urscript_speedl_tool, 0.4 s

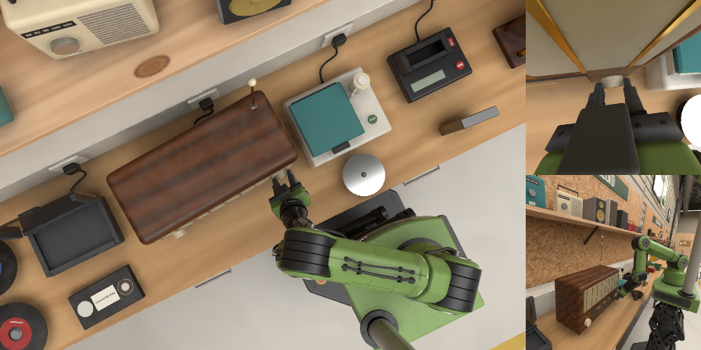R 66 1228 42, -12 79 61, 84 -24 49, 36. Camera 1289, 1 100 4, 100 -1 0

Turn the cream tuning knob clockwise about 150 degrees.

speedl(in_tool([0.000, -0.001, 0.001, 0.58, -0.01, 0.43]), a=5)
rq_move(183)
